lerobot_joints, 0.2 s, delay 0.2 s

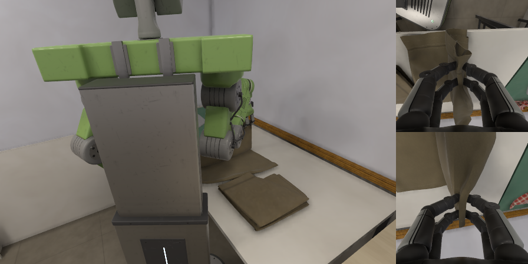R joints 21 -20 81 62 48 -132 -4, 513 -362 181, 30 -11 -95, 83 52 20, 0, tips 19 -9 146, 18 7 147, -18 7 146, -18 -9 146. L joints -37 -31 51 107 130 141 11, 348 -22 118, 20 -23 -95, 89 46 7, 1, tips 19 3 147, 18 -14 147, -18 -9 147, -18 7 147. Torso joints 708. Base. Camera -581 -155 684, 89 6 -44, 4 -100 -6
{"right_j1.pos": 20.8, "right_j2.pos": -20.1, "right_j3.pos": 80.6, "right_j4.pos": 62.4, "right_j5.pos": 48.1, "right_j6.pos": -131.6, "right_j7.pos": -3.5, "right_grip.pos": 0, "right_thumb_x.pos": 19.0, "right_thumb_y.pos": -9.1, "right_thumb_z.pos": 146.0, "right_index_x.pos": 18.4, "right_index_y.pos": 6.8, "right_index_z.pos": 146.9, "right_middle_x.pos": -18.4, "right_middle_y.pos": 6.6, "right_middle_z.pos": 146.5, "right_ring_x.pos": -18.4, "right_ring_y.pos": -9.1, "right_ring_z.pos": 146.0, "left_j1.pos": -36.5, "left_j2.pos": -31.1, "left_j3.pos": 50.6, "left_j4.pos": 107.4, "left_j5.pos": 129.7, "left_j6.pos": 140.6, "left_j7.pos": 10.7, "left_grip.pos": 1, "left_thumb_x.pos": 19.0, "left_thumb_y.pos": 3.4, "left_thumb_z.pos": 147.3, "left_index_x.pos": 18.4, "left_index_y.pos": -13.6, "left_index_z.pos": 146.6, "left_middle_x.pos": -18.4, "left_middle_y.pos": -8.9, "left_middle_z.pos": 147.4, "left_ring_x.pos": -18.4, "left_ring_y.pos": 7.0, "left_ring_z.pos": 146.9, "t1.pos": 708.1, "forward.pos": 0.0, "left.pos": 0.0, "turn_left.pos": 0.0}

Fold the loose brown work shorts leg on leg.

{"right_j1.pos": 13.0, "right_j2.pos": -9.9, "right_j3.pos": 80.9, "right_j4.pos": 53.4, "right_j5.pos": 43.1, "right_j6.pos": -133.8, "right_j7.pos": 3.8, "right_grip.pos": 0, "right_thumb_x.pos": 18.8, "right_thumb_y.pos": 16.9, "right_thumb_z.pos": 130.7, "right_index_x.pos": 18.4, "right_index_y.pos": -31.1, "right_index_z.pos": 120.0, "right_middle_x.pos": -18.4, "right_middle_y.pos": -30.3, "right_middle_z.pos": 120.6, "right_ring_x.pos": -18.4, "right_ring_y.pos": 27.2, "right_ring_z.pos": 122.2, "left_j1.pos": -29.0, "left_j2.pos": -29.9, "left_j3.pos": 55.1, "left_j4.pos": 104.6, "left_j5.pos": 130.6, "left_j6.pos": 145.2, "left_j7.pos": 4.5, "left_grip.pos": 0, "left_thumb_x.pos": 18.3, "left_thumb_y.pos": -24.4, "left_thumb_z.pos": 129.4, "left_index_x.pos": 18.4, "left_index_y.pos": 26.2, "left_index_z.pos": 122.0, "left_middle_x.pos": -18.4, "left_middle_y.pos": 31.9, "left_middle_z.pos": 119.5, "left_ring_x.pos": -18.4, "left_ring_y.pos": -31.7, "left_ring_z.pos": 120.2, "t1.pos": 708.1, "forward.pos": 0.0, "left.pos": 0.0, "turn_left.pos": 0.0}
